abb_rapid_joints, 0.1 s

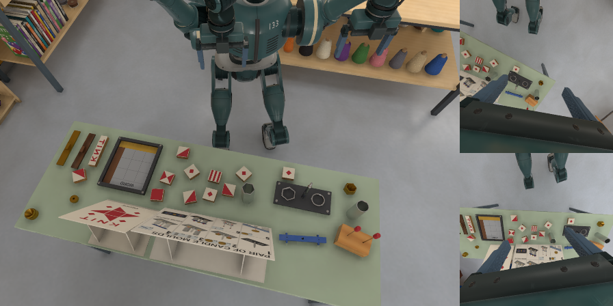R joints 155 21 -123 77 -33 104 -135, 395 -132 1266, 0 0 -100, 0 100 0, 110. L joints -24 147 57 72 137 -115 33, 403 254 1293, 0 0 -100, 0 100 0, 110. Torso joints 347. Base. Camera 1020 -140 1890, -47 2 -88, 6 100 -1
T_ROB_R: MoveAbsJ [155.4,21.4,-122.8,77.1,-33.1,103.9,-135.4], vmax, fine, tool0;
T_ROB_R: g_MoveTo 110.0;
T_ROB_L: MoveAbsJ [-24.4,146.6,56.7,71.6,136.8,-115.0,32.7], vmax, fine, tool0;
T_ROB_L: g_MoveTo 110.0;
Set_torso [347.2];
Set_base [0.0,0.0,0.0];

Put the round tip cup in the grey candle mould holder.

T_ROB_R: MoveAbsJ [155.3,21.3,-122.8,77.0,-33.1,104.0,-135.5], vmax, fine, tool0;
T_ROB_L: MoveAbsJ [-24.5,146.7,56.7,71.5,136.8,-115.0,32.6], vmax, fine, tool0;
Set_base [24.9,-34.3,-0.1];
